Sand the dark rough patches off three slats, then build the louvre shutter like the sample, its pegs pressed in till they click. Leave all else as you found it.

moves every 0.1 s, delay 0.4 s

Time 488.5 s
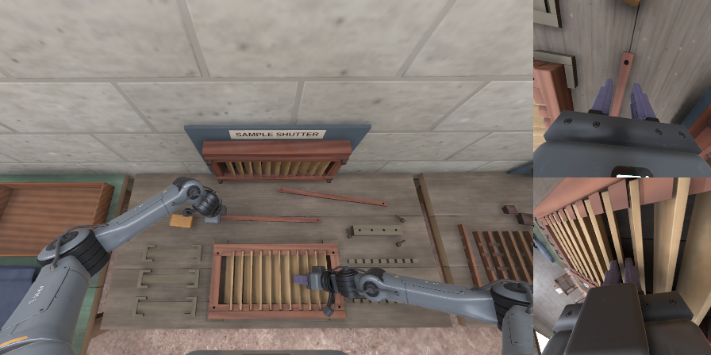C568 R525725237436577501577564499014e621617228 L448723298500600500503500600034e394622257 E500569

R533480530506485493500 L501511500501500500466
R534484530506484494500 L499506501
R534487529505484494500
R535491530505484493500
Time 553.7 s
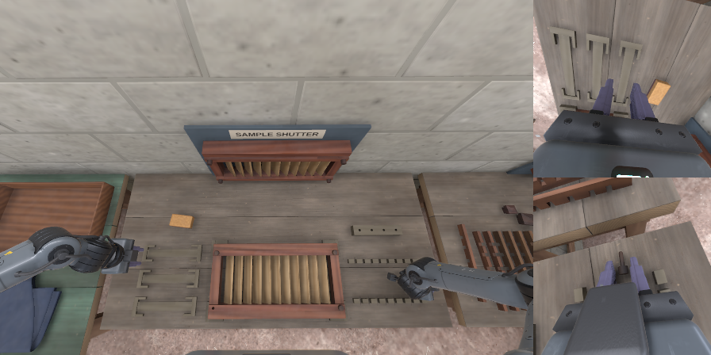C568 R653731231571570494491500400029e626606236 L388694259498600500502500600032e350573219 E500569

R500502500500500500500
hold
hold
hold
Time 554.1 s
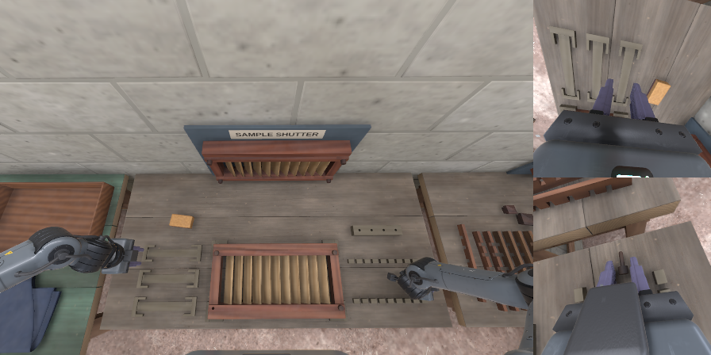C568 R653731230570571494491500400029e626605236 L388694259499600500502500600032e350574219 E500569

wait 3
R500490500
R497478499500500501500
R484474498500500504500
R466477498500500508500
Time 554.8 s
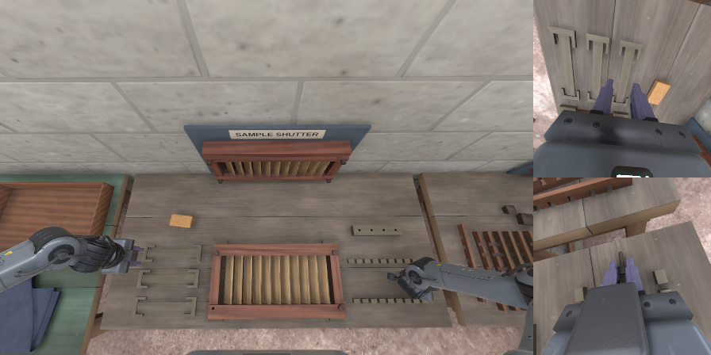C568 R653731231571570494491500400016e626606236 L388694259499600500502500600032e350574219 E500569

R453484497500500510500
R447490496501500511500
R445493496501499512500
R445493496500499513500
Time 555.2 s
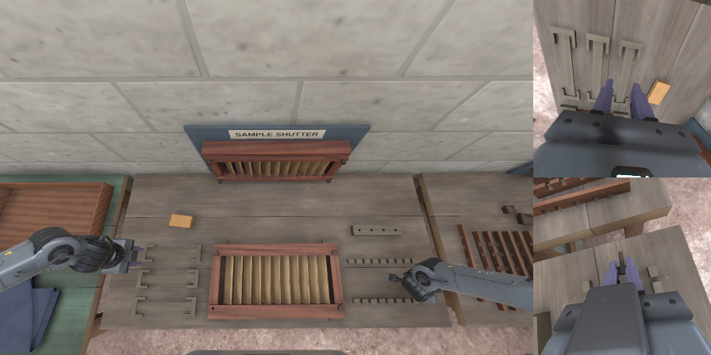C568 R648722230567574494491500400016e631598233 L388694259499600500502500600032e350573219 E500569

R445493496500499513500
R445494495500500512500
R445495495500500512500
R444495496500500513500
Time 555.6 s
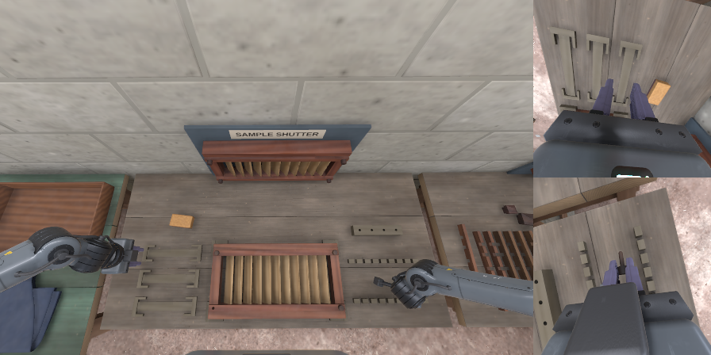C569 R624717229553585495492500400016e634594231 L388694259498600500502500600032e350573219 E500569

R445495496501499513500e493507509
R445495496501499513500
R444495496500500512500
R444495496500500512500
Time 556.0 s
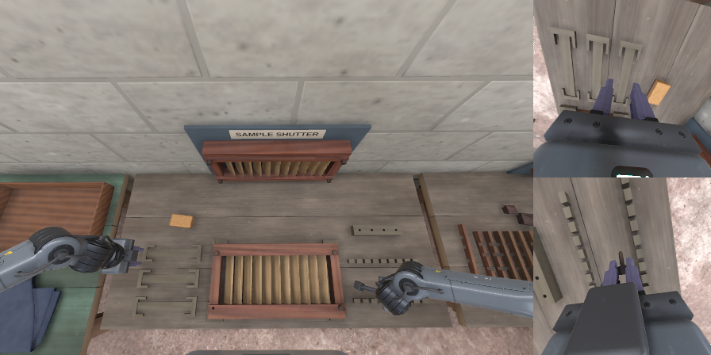C569 R603715227538592496493499400016e633595232 L388694259498600500502500600032e350573219 E500569

R444496496500499513500
R445495495500499513500
R445495496501500513500
R444495496501500513500
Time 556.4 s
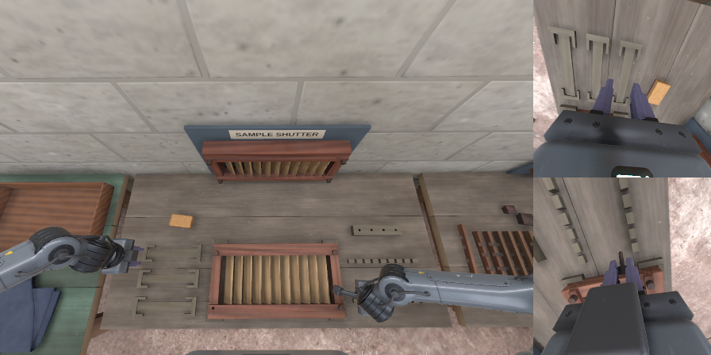C569 R574712226518598497494498400016e629600237 L388694259498600500502500600032e350574219 E500569

R444494496500499513500
R444494496500499513500
R444494496501500513500
R444494495501500513500e477518510
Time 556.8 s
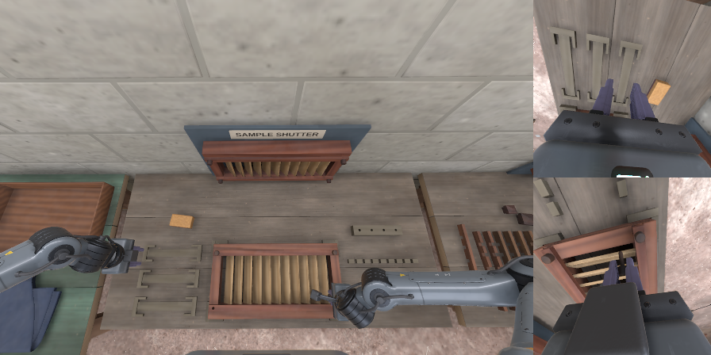C568 R550710224498600499495498400016e624607240 L388694259498600500502500600032e350574219 E500569

R444494496500500512500e475519510
R444494497500499512500e474519507
R444494495501499513500
R445494495501500513500
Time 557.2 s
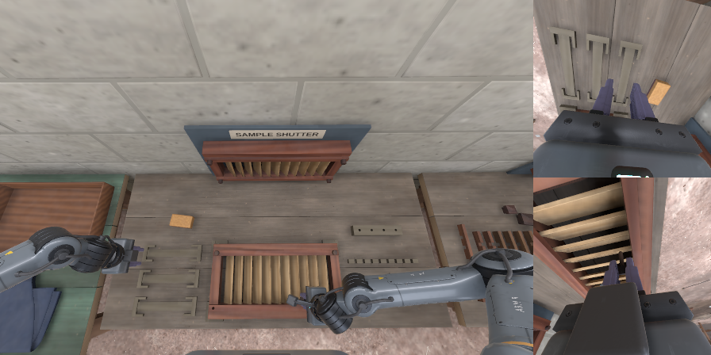C568 R525708222479598499496499400016e615615244 L388694259498600500502500600032e350574219 E500569

R445495496500500513500
R444496497500499513500
R445496496501499513500
R445496495501500513500
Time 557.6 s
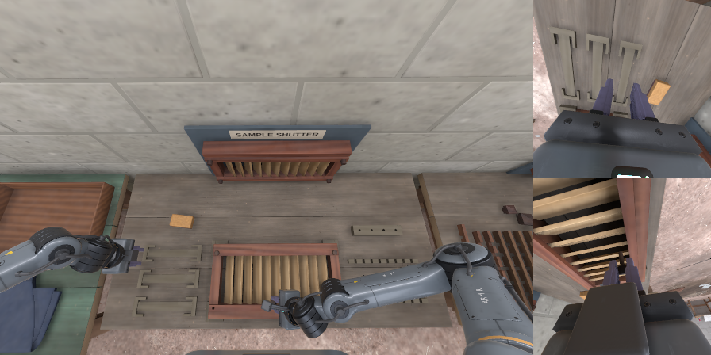C568 R499705221461592500497499400016e603624248 L388694259498600500502500600032e350574219 E500569

R445496495500500513500
R446498496500500512500
R451503496501499511500
R459509496501499510500
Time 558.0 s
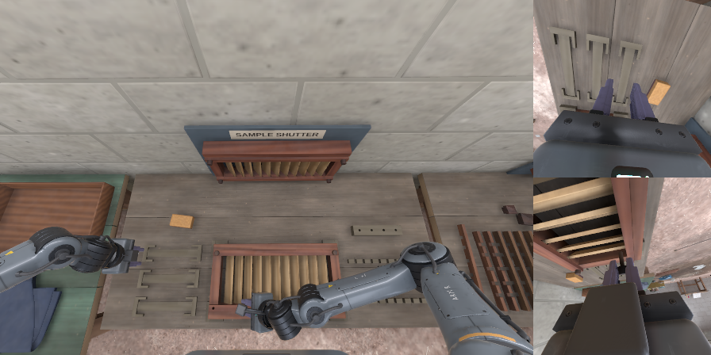C568 R474703219444583500498499400016e589632249 L388694259498600500502500600032e350574219 E500569

R477515498500500506500
R494518500
R501512500
hold
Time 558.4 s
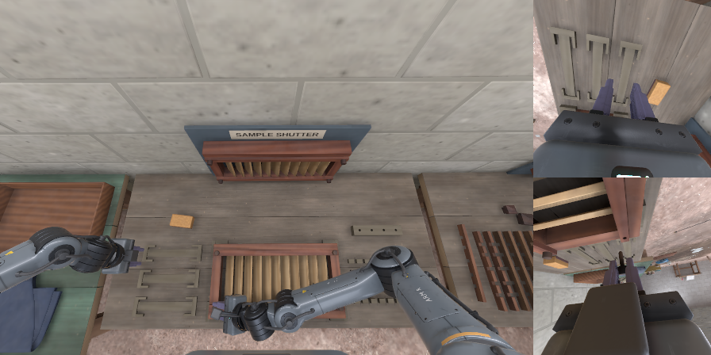C568 R451704218430571501499500400016e574638247 L387694259498600500502500600032e350574219 E500569

R501501500
hold
hold
hold
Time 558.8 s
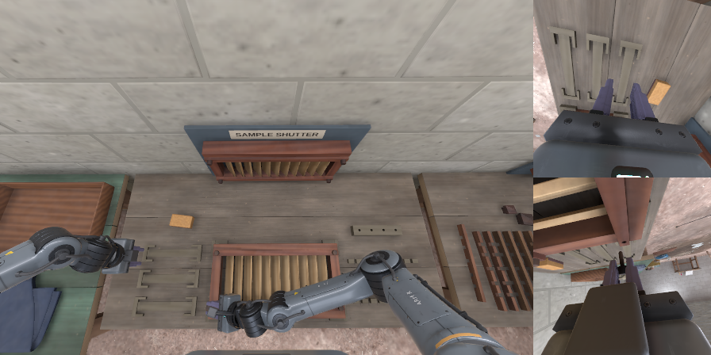C568 R447709217427569501499500400016e568640245 L388694259498600500502500600032e350574219 E500569

hold
R501503497
R502506494
R502507494
R502506496
R501506498
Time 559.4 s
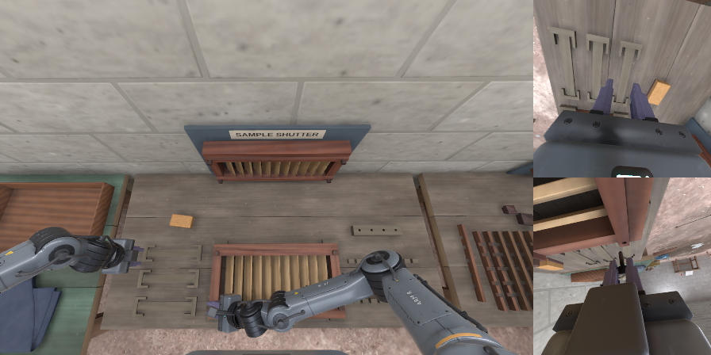C569 R448709218428569501499500400016e568640245 L388694259498600500502500600032e350574219 E500569

R501507499
R500507500
R500507500
R500508500
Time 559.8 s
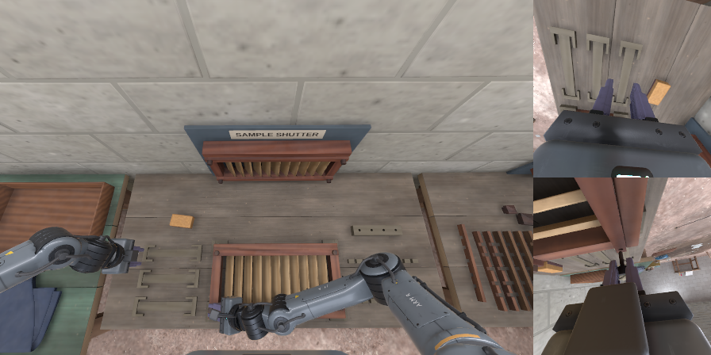C569 R448712215428569501499500400016e568641243 L388694259498600500502500600032e350574219 E500569

R500507500
R501506500
hold
hold
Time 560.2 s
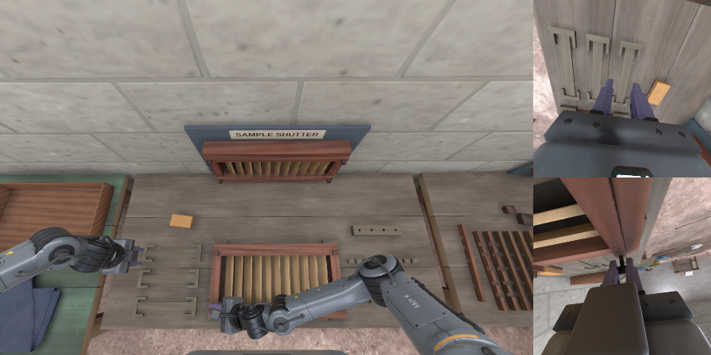C569 R449715215427569501499500400016e567642242 L388694259498600500502500600032e350574219 E500569

hold
R501502500500500499513
hold
hold
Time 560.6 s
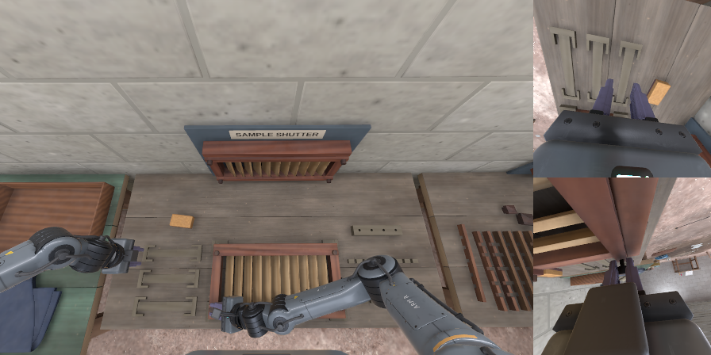C569 R448717215427568501499500400016e567642242 L388694259498600500502500600032e350574219 E500569

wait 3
R499493500
R499483500
R498479500
R493483500
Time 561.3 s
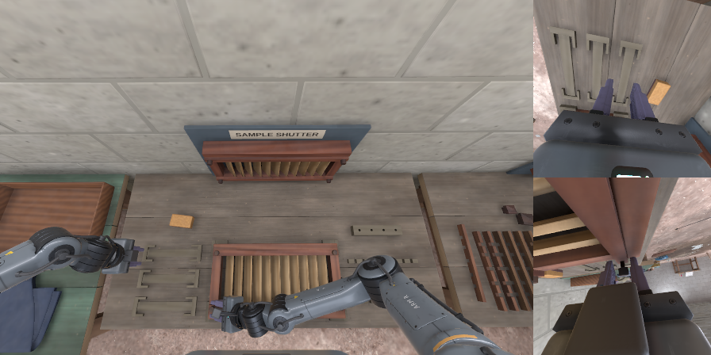C569 R449717215428569501499500400029e566642242 L388694259498600500502500600032e350574219 E500569

R492490500
hold
hold
R500500500500500501471
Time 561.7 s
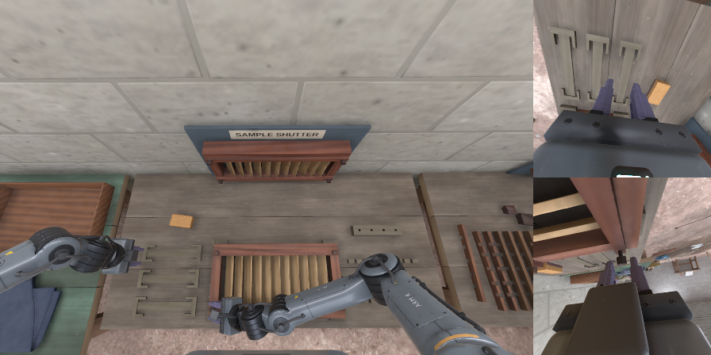C568 R448712215428569501499500400029e568641243 L388694259498600500502500600032e350574219 E500569

hold
R500500500500500500500
hold
hold
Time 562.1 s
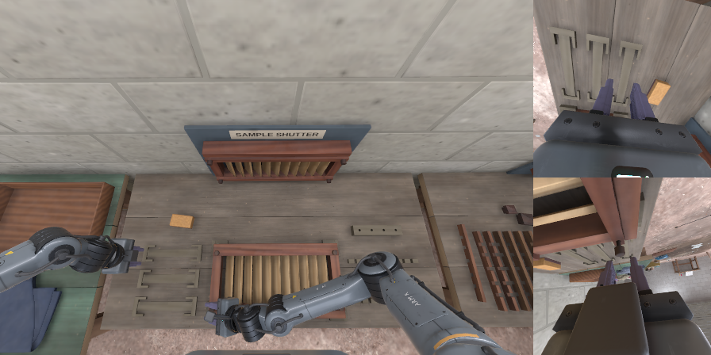C568 R446709215428569501499500400029e566641244 L388694259498600500502500600032e350574219 E500569

hold
hold
R501504500
R501508500
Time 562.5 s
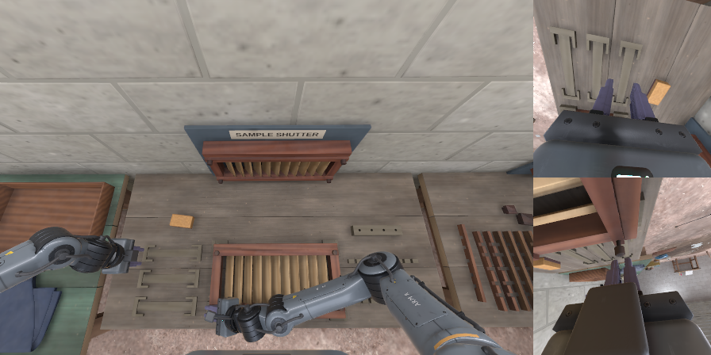C569 R446709215427569501499500400004e567641244 L388694259498600500502500600032e350574219 E500569

R501508500
R501507500
R502509500
R503511500
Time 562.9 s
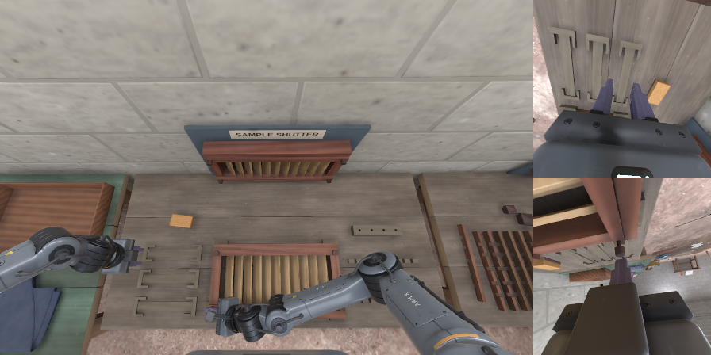C568 R446709215427569501499500400000e567641244 L388694259498600500502500600032e350574219 E500569

R504514501
R504514501
hold
hold
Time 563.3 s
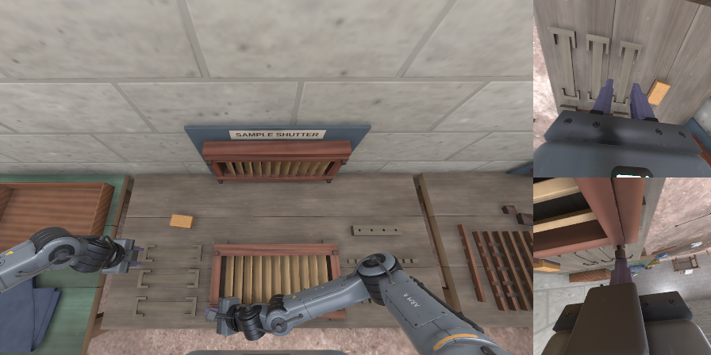C568 R446711215426568500499500400000e566641243 L388694259498600500502500600032e350574219 E500569

hold
R504509501
R505511501
hold
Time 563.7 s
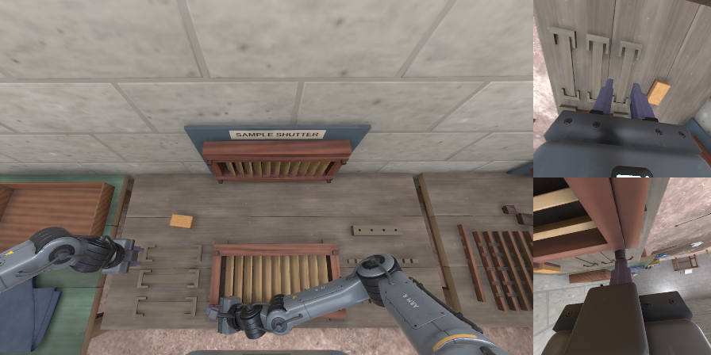C568 R446713215426567500499500400000e566642242 L387694259498600500502500600032e350574219 E500569

R505511500
hold
hold
R502504501
R500495501501500497511
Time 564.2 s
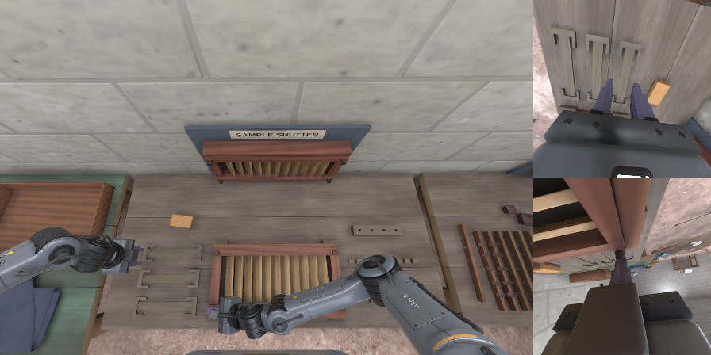C568 R447713215426567500499500400000e566642242 L387694259498600500502500600032e350574219 E500569

R502480501
R506466500500500499534
R515462500e522493508
R519462500500500500540
R516469500500500500527
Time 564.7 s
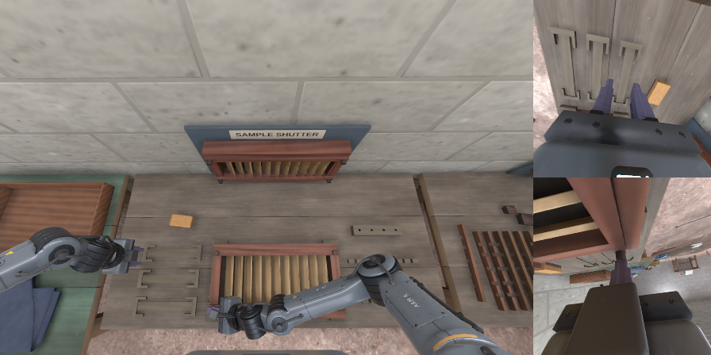C568 R447713215427569501499500400000e566642243 L388694259498600500502500600032e350574219 E500569

R511479500
R505489500
hold
hold
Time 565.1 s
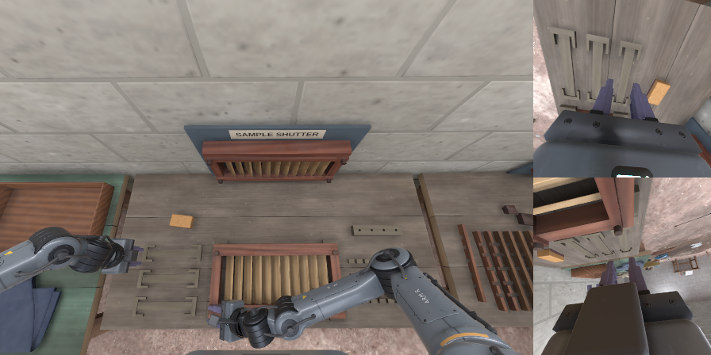C568 R451698215428569501499500400025e575638246 L387694259498600500502500600032e350573219 E500569

hold
hold
hold
hold
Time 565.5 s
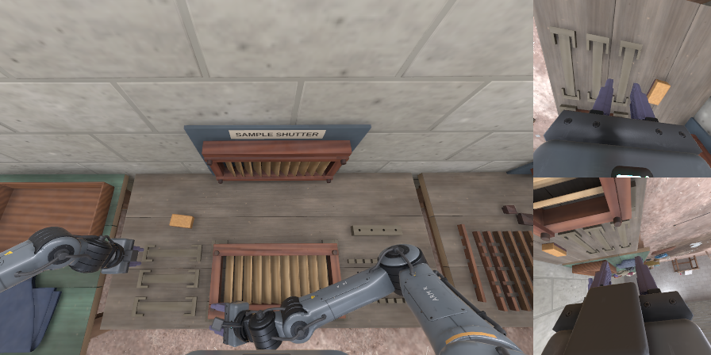C568 R455690215428569501499500400045e578637248 L388694259498600500502500600032e350573219 E500569

hold
hold
hold
hold
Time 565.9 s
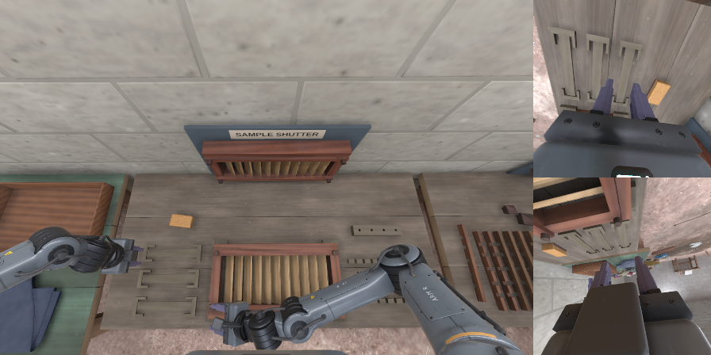C569 R455690215428569501499500400045e578637248 L388694259498600500502500600032e350573219 E500569

hold
hold
hold
hold
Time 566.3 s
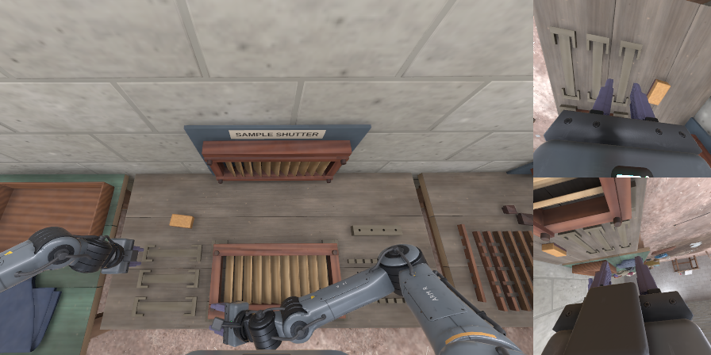C568 R455690215428569501499500400045e578637248 L388694259498600500502500600032e350574219 E500569

done
